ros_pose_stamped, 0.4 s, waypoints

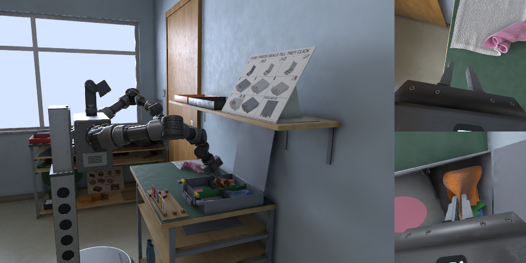R 680 -361 852, 54 -3 -84, 84 -4 54, 9. L 567 238 911, 24 -5 -97, -6 -100 3, 30. Base. Camera -53 -1699 1381, 40 90 -17, 91 -40 1
right_pose: {position: {x: 0.6803, y: -0.3606, z: 0.8519}, orientation: {x: 0.696, y: 0.661, z: 0.192, w: 0.202}}
right_gripper: {position: 0.0091}
left_pose: {position: {x: 0.5667, y: 0.2376, z: 0.9114}, orientation: {x: 0.992, y: -0.028, z: 0.122, w: 0.019}}
left_gripper: {position: 0.0301}
base: {forward: 0.0000, left: 0.0000, turn_left: 0.000}

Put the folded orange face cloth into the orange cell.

right_pose: {position: {x: 0.6737, y: -0.3598, z: 0.8392}, orientation: {x: 0.709, y: 0.674, z: 0.143, w: 0.153}}
right_gripper: {position: 0.0085}
left_pose: {position: {x: 0.5668, y: 0.2377, z: 0.9113}, orientation: {x: 0.992, y: -0.028, z: 0.122, w: 0.020}}
base: {forward: -0.0001, left: 0.0000, turn_left: 0.000}
